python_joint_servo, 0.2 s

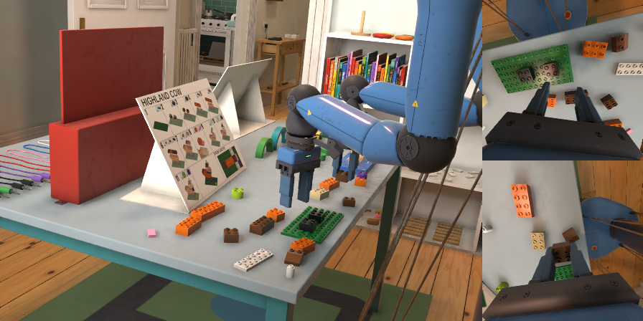R joints -8 -20 117 -1 -97 -80, 311 -185 84, 1 -1 -100, -100 3 -1, 31. L joints -28 -9 108 1 -99 8, 346 72 83, 0 -1 -100, 35 94 -1, 49. Torso joints 733. Base. Camera -66 1207 520, 42 -86 -29, -89 -46 7
right.servo_j([-0.144, -0.344, 2.043, -0.011, -1.695, -1.397])
right.gripper.move(0.031)
left.servo_j([-0.488, -0.151, 1.880, 0.010, -1.723, 0.137])
left.gripper.move(0.049)
torso.move(0.733)
base.move(0.000, 0.000, 0.000)

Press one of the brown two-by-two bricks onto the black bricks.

right.servo_j([-0.371, -0.295, 2.029, 0.001, -1.735, -1.186])
right.gripper.move(0.000)
left.servo_j([-0.279, -0.163, 1.868, 0.001, -1.703, -0.322])
